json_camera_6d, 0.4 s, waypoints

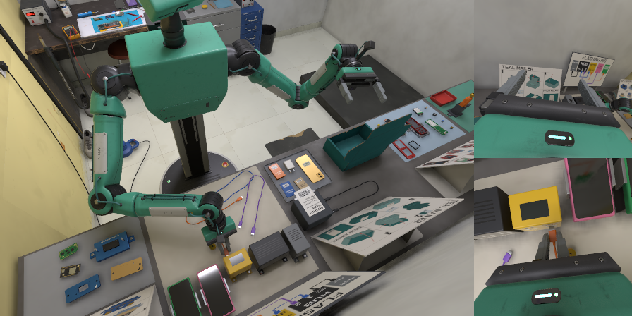R -43 333 912, 19 86 47, -90 35 -27, 15. L 415 -190 804, 14 88 -46, -98 7 -16, 110. Base. Camera 1816, 2 -57 -82
{"right": {"position": [-0.043, 0.333, 0.912], "rotation": [0.394, 0.373, -0.840, -0.898, 0.350, -0.266], "gripper": 0.015}, "left": {"position": [0.415, -0.190, 0.804], "rotation": [0.110, -0.475, -0.873, -0.984, 0.069, -0.162], "gripper": 0.110}, "base": [0.000, 0.000, 0.000]}

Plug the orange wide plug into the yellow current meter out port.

{"right": {"position": [-0.036, 0.346, 0.903], "rotation": [0.390, 0.360, -0.847, -0.898, 0.351, -0.265], "gripper": 0.000}, "left": {"position": [0.416, -0.188, 0.804], "rotation": [0.111, -0.474, -0.873, -0.984, 0.068, -0.162], "gripper": 0.110}, "base": [0.001, 0.000, 0.000]}
